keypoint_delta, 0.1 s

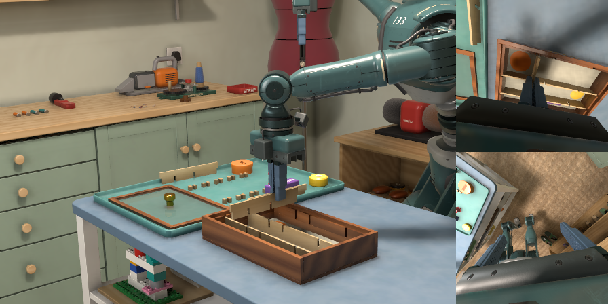R 207 173 2057, 0 100 0, 7 0 100, 110. L 85 409 1319, 0 100 0, 60 0 -80, 3. Base. Camera 495, -1 24 97, 100 3 0

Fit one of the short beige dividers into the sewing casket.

R500500500 L499505497497500504503500497 B500500500
